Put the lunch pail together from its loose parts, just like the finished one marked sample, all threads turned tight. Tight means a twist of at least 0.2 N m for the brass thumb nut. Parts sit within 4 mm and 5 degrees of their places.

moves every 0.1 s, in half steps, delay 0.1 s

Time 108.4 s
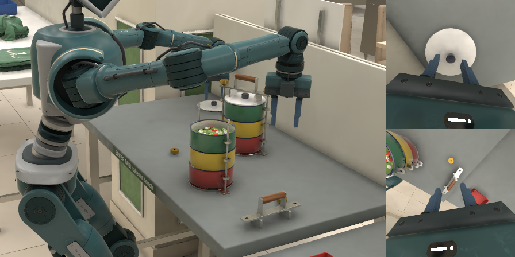C521 R560636607499600502598502479045e497588568 L526688818500600499401500513051e460618785

hold
hold
L500500500500500500460
L500500500500500500460
L500500500500500500460
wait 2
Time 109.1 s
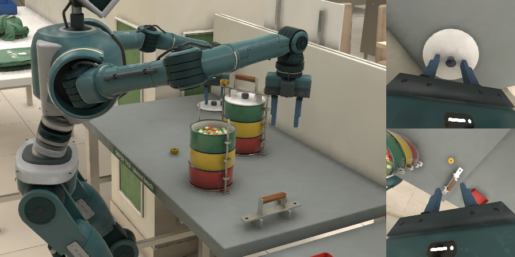C521 R560636607499600502598502479045e497588568 L526691818500600499401500513051e461619785

L499500502500500500460
L500500500500500500464
hold
hold
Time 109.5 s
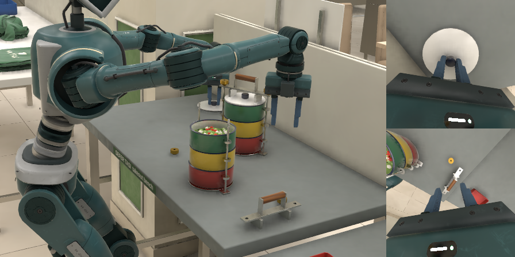C521 R560636607499600502598502479045e497588568 L526691818500600499401500513023e461619785

hold
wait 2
L500470500
L499438497500496500500
L493414477500492500500
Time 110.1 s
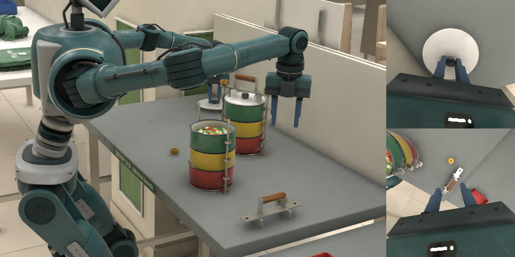C521 R560636607499600502598502479045e497588568 L526687818500600499401500513023e460618785

L486408452499488502500
L480410435499488502500e448452525
L478414425500488500500
L475418422500488500500
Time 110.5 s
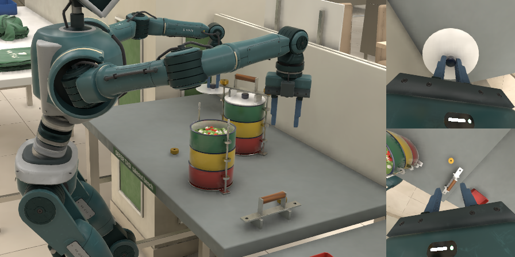C521 R560636607499600502598502479045e497588568 L523668807500600500400500505023e452609790

L478418421499488502500
L478418421499486502500
L479420419499486502500
L478424414498488499500
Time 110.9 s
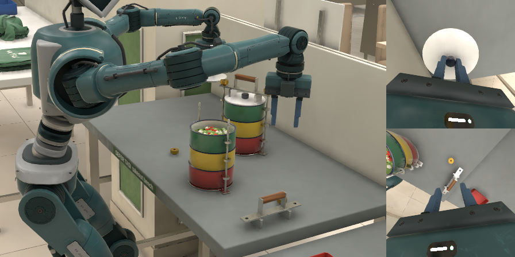C521 R560636607499600502598502479045e497588568 L518651791500600500400500495023e444603793

L481428409498488499500
L482434405499486502500e510472491
L487440400499486502500e519468486
L489450395499486502500e527470483
